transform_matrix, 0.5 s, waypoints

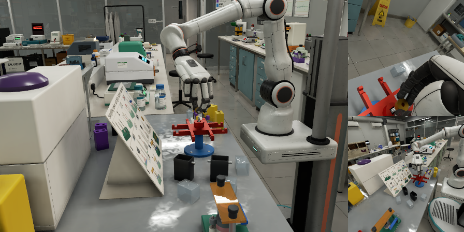R 438 157 1032, 0 1 -100, -44 90 1, 18, tips 21 45 176, 34 84 178, 9 84 178, -14 61 79, -31 60 72. Base. Camera 652 1279 1374, -10 -94 -31, -99 11 -2
matrix: -0.899 -0.438 -0.004 0.438 -0.438 0.899 0.006 0.157 0.001 0.007 -1.000 1.032; gripper: 0.018; thumb: 0.021 0.045 0.176; index: 0.034 0.084 0.178; middle: 0.009 0.084 0.178; ring: -0.014 0.061 0.079; little: -0.031 0.060 0.072
base: 0.000 0.000 0.000

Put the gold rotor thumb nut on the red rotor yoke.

matrix: -0.899 -0.437 -0.007 0.437 -0.437 0.899 -0.003 0.157 0.007 0.001 -1.000 1.022; gripper: 0.003; thumb: 0.024 0.068 0.168; index: 0.032 0.072 0.174; middle: 0.008 0.073 0.174; ring: -0.015 0.062 0.079
